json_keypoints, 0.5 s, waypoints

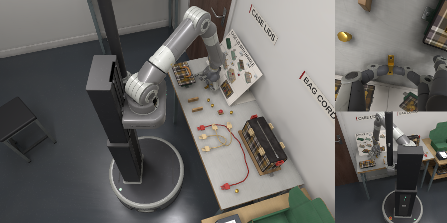R 450 387 839, -3 6 -100, -52 85 7, 9, tips 0 -18 158, 30 112 166, 0 14 160, -30 111 167. Base. Camera 189 -691 2164, -1 54 -84, 100 1 -1
{"arm": {"points": [453.9, 379.0, 958.9, 457.5, 374.3, 838.2, 442.7, 398.7, 840.2], "thumb": [0.0, -17.9, 158.1], "index": [30.3, 112.4, 166.3], "middle": [0.0, 13.9, 160.0], "ring": [-30.3, 110.7, 167.1]}, "base": [0.0, 0.0, 0.000]}

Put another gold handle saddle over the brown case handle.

{"arm": {"points": [454.6, 377.7, 983.4, 456.0, 376.7, 863.0, 445.7, 393.7, 864.4], "thumb": [0.0, -15.7, 157.0], "index": [30.3, 110.1, 168.0], "middle": [0.0, 10.2, 158.4], "ring": [-30.3, 110.2, 167.3]}}
